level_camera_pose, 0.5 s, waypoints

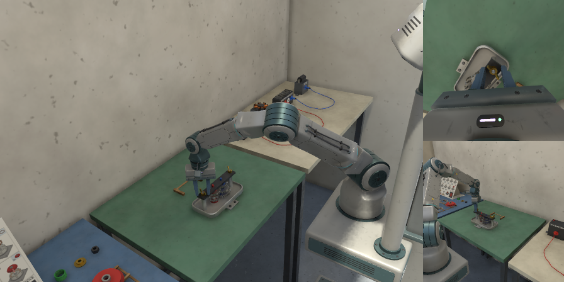R -99 868 1106, 0 100 0, -100 0 -4, 34. Base. Camera 970, -4 50 86, 100 7 0
R475717526500600500400500496034 B500500500

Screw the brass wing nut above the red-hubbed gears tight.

R477701526492600502400492495080
